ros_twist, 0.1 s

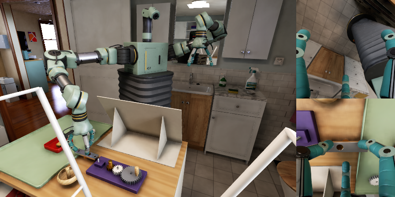R 294 -570 61, 0 0 -100, -100 1 0, 57, tips 0 -36 146, 32 18 147, -31 19 146. L 360 134 405, 0 0 -100, 0 -100 0, 142, tips 0 82 147, 71 -41 147, -71 -41 147. Base. Camera 942 -725 526, -73 59 -34, 62 78 2

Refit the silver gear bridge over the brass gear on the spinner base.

right_twist: {linear: {x: 0.000, y: 0.000, z: -0.043}, angular: {x: 0.00, y: 0.00, z: 0.00}}
right_gripper: {position: 0.057}
right_thumb: {thumb_x: 0.000, thumb_y: 0.000, thumb_z: 0.000}
right_index: {index_x: 0.000, index_y: 0.000, index_z: 0.000}
right_middle: {middle_x: 0.000, middle_y: 0.000, middle_z: 0.000}
left_twist: {linear: {x: 0.000, y: 0.000, z: 0.000}, angular: {x: 0.00, y: 0.00, z: 0.00}}
left_gripper: {position: 0.142}
left_thumb: {thumb_x: 0.000, thumb_y: 0.000, thumb_z: 0.000}
left_index: {index_x: 0.000, index_y: 0.000, index_z: 0.000}
left_middle: {middle_x: 0.000, middle_y: 0.000, middle_z: 0.000}
cmd_vel: {linear: {x: 0.000, y: 0.000}, angular: {z: 0.00}}
